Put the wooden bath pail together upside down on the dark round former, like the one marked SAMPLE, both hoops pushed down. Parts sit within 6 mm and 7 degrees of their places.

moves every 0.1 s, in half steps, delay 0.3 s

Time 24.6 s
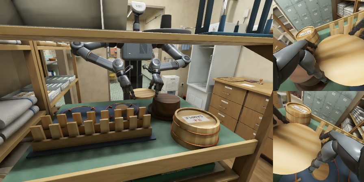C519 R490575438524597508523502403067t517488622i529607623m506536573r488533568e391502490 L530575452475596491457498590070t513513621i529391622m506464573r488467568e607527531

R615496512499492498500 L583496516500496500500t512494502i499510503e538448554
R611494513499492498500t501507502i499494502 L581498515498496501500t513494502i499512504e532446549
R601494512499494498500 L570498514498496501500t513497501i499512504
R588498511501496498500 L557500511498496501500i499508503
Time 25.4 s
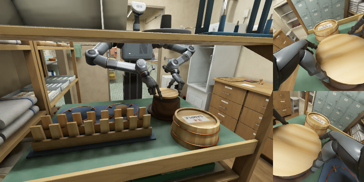C519 R533575440523597512534503406066t511489621i529607623m506536573r488533568e421517473 L571576460476596487448498586071t520516621i529393623m506464573r488467568e624506555

hold
hold
R517502508498500501500 L488506495497500503500
R518508505496500501500 L490516492495500505500
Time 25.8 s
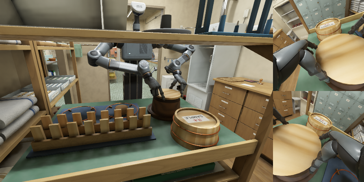C519 R535576441523597511536503407068t515487621i529606623m506536573r488533568e425519473 L574577460476596488448498586071t520516621i529393623m506464573r488467568e624504557

R517510508496502501500 L490518494
R513510509 L486512495497500503500
R508508508 L487508499
R506506507 L490504501
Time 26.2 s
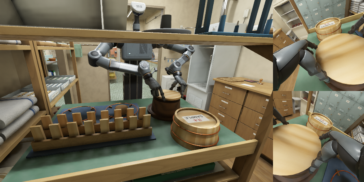C519 R536578440522597510536501407068t516487621i529606623m506536573r488533568e426519473 L574580460475596486448499586071t520516621i529393623m506464573r488467568e624505558

R505504505t502506502i500497501 L492502500
R504504505t502505502i500494502 L494502500
R501506504e501498498 L496504501
R498508501t504504502 L500502500
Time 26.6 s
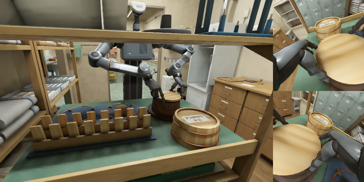C519 R536580440522597509536501407068t517487621i529605624m506536573r488533568e426520473 L574582460474596486449499586071t521516621i529394623m506464573r488467568e624507558

R493508498t505503502 L505500503
R486504495t506503502 L509496504t502498501i501493498
R484492494 L510484506t500496501
R486476494t497503501i500503499 L510470506t498495501
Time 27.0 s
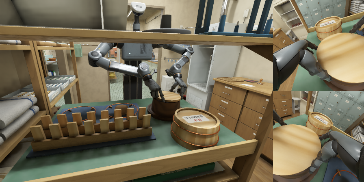C519 R535580440522597509536500407068t516487621i529605624m506536573r488533568e426520473 L575583460474595485448499586067t525515621i529398625m506464573r488467568e623507559

R493460496 L507458504t498499500i500497499
R496452499 L505454503t499503500
R498468501t499501500 L501468502t499504499i500501500
R500488500 Li500501500
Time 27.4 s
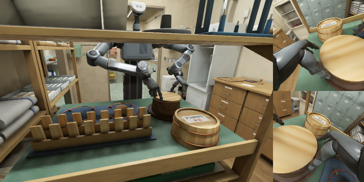C519 R533578439522597509535501406063t521489622i529601625m506536573r488533568e423518473 L577579462474595485448499586065t526510623i529394623m506464573r488467568e625503561

Rt501500500
Li500501500
Li500502501
Li500502501
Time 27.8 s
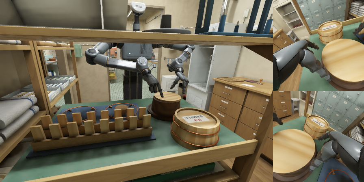C519 R532571439522597509535501406064t517491622i529607623m506536573r488533568e422516472 L577573462474595485448499586068t525514622i529394623m506464573r488467568e626498561

Lm500500501
Lt498500500m500498512
Lt496500500i500499499m500482537r500498500
Lt493500500i500498499m500456548r500496500
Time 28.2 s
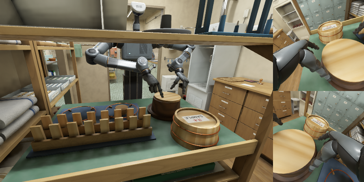C519 R532571439522597509535501406064t517490622i529607623m506536573r488533568e422516472 L577573462474595485448499586067t525513622i529396624m506464573r488467568e626498561

Li500497499m500439538r499494499
hold
Lm500473502
Lm500485499r500499500
